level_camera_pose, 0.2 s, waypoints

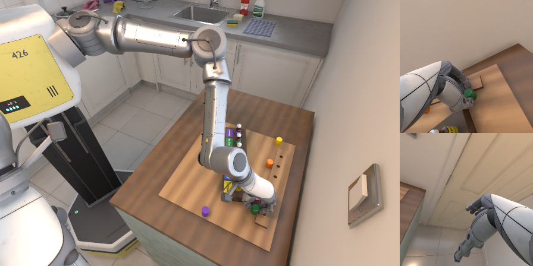R -188 373 79, 0 100 0, 64 0 -77, 104, tips 9 -10 133, 25 112 135, 7 113 135, -11 113 131. L 183 658 285, 0 100 0, -98 0 21, 23, tips 15 -31 134, 26 -71 135, 7 -68 135, -11 -44 71. Base. Camera 699, 0 73 68, 100 0 0
R453593270500600500564500423104t500500500i500500500m500500500r500500500 L546664321500600500402500521023t500500500i500500500m500500500r500500500 B500500500

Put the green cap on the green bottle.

L546665321500600500402500521016t501497500i500504500m500504500r500500499
